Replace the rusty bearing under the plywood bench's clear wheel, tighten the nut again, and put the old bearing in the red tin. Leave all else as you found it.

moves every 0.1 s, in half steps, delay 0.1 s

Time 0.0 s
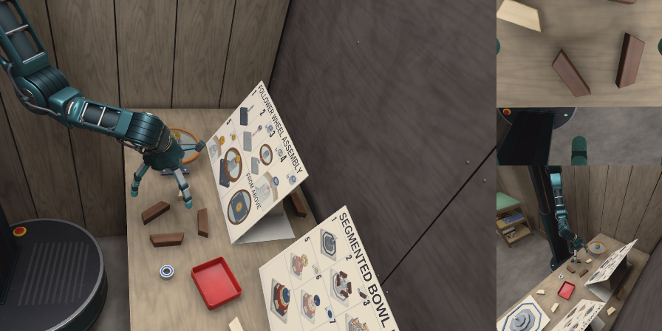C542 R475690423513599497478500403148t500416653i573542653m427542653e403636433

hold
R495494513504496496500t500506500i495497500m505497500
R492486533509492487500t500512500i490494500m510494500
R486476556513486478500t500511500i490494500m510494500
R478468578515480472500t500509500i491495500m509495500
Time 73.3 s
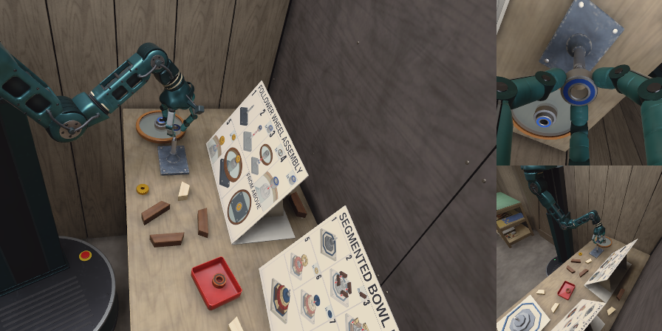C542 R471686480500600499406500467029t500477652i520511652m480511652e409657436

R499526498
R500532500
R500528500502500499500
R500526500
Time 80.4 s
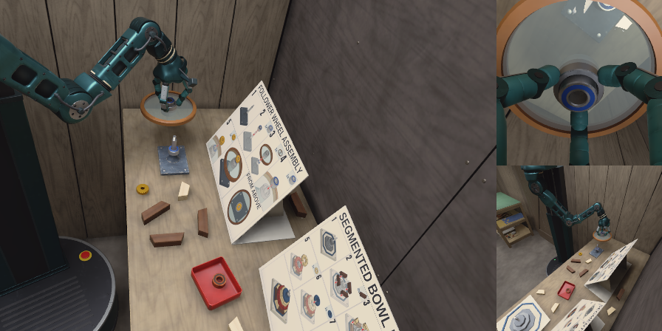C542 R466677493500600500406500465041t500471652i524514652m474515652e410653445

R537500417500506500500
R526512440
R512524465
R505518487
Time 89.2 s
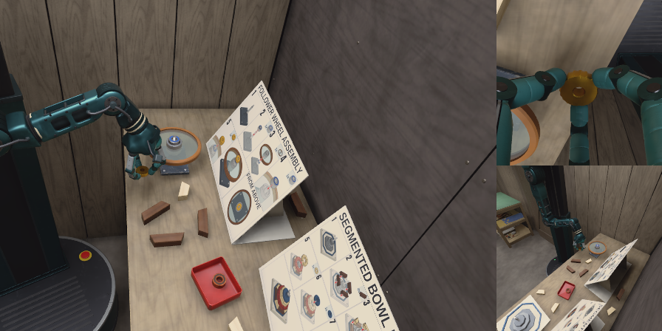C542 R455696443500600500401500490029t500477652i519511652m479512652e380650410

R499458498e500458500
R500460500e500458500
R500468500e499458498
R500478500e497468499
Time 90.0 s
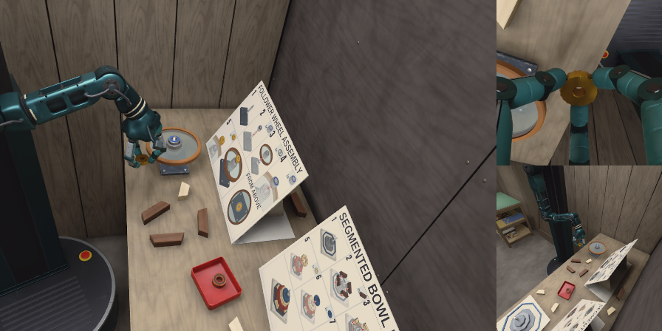C542 R454687443500600500401500490029t500477652i519511652m479512652e379639409

R503478510500496500500
R509460522500492500500
R523466551500484500500
R537486578500474500500
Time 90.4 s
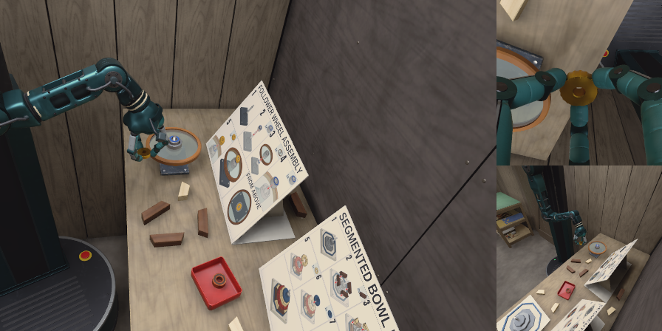C542 R457681448501600500401501483029t500477652i519511652m479512652e384639412

R543496595501470502500
R544498597500470500500
R543498595500470500500
R539498588502472499500
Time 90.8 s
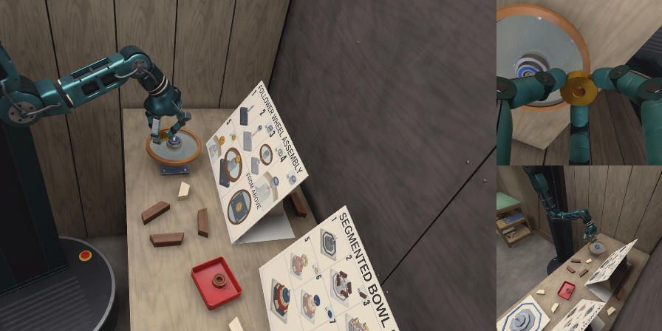C542 R466681469500600499408500461029t500477652i519511652m479512652e398635423

R529500568502478499500
R520504546502484499500
R512504523
hold
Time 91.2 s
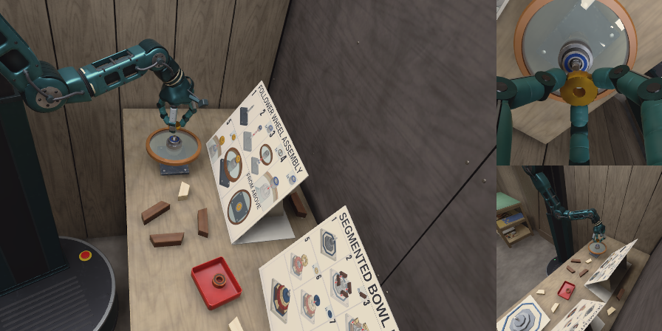C542 R471682480500600500413500450029t500477652i519511652m479512652e405631430

hold
hold
hold
hold
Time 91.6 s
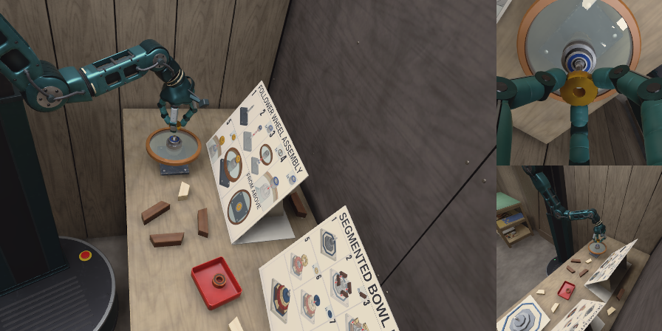C542 R471682479500600500413500451029t500477652i519511652m479512652e404631430

R500520500
R500538500
R499538498
R499530498
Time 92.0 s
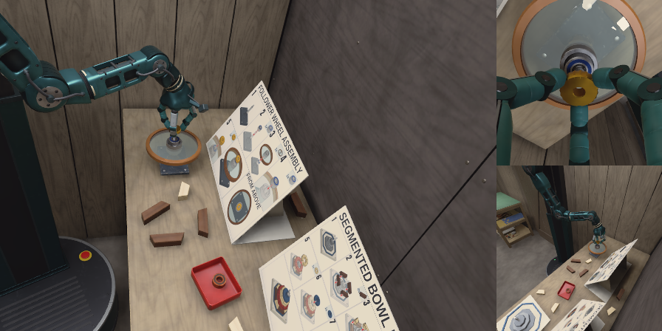C542 R472688479500600500413500451029t500477652i519511652m479512652e404631430

R500524500
R500518500500506500500
R500508500500538500500
R499502498500574500500
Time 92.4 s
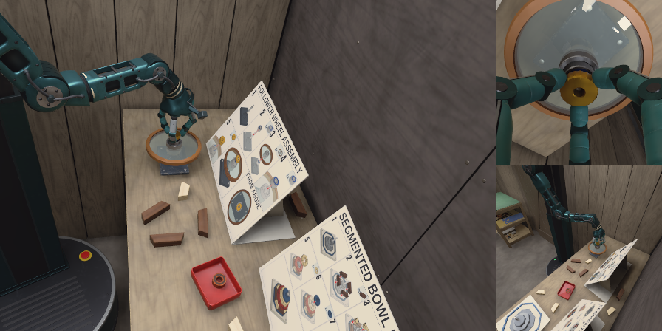C542 R472692479500600500408500461029t500477652i519511652m479512652e404631431

R500502500500592500500
R500504500500596500500
R500502500500596500500
R500502500498594501500
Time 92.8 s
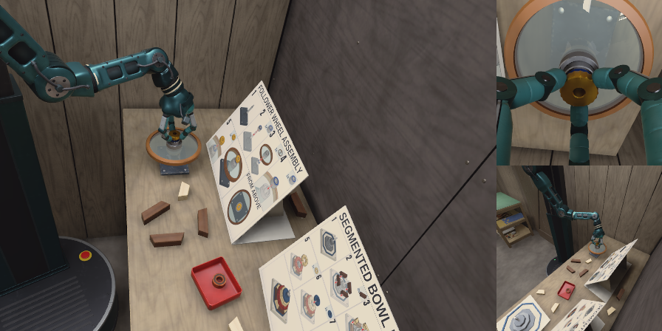C542 R471692479500600501404500528029t500477652i519511652m479512652e407627438

R500502500498594501500
R500502500498596501500
R500502500500596500500
R500502500500588500500
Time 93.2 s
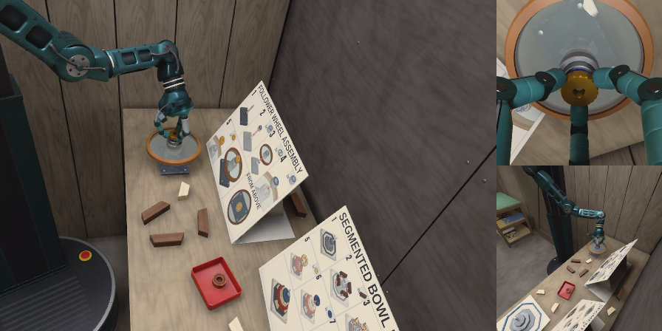C542 R471692479501600501445500583029t500477652i519511652m479512652e416617448

R500502500499556503500
R500500500499522503500
hold
hold
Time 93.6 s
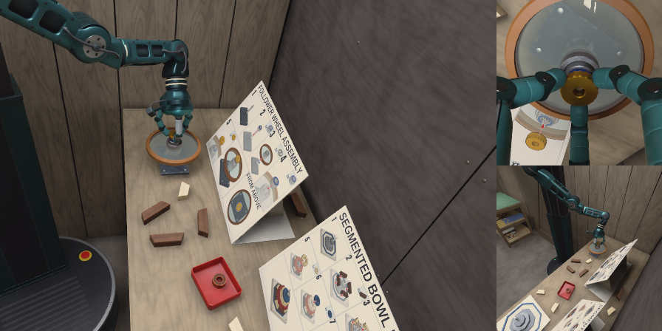C542 R471692479500600500467500594029t500477652i519511652m479512652e421611453

Rt500511496i486491493m514493494
Rt500504499i495497498m505497498
Rt500499500i501500500m499500500
R502502499500494500500t500499500
R502502499504464503500t500498500i501501500m499501500
R502502499507432505500t500498500i501501500m498501500
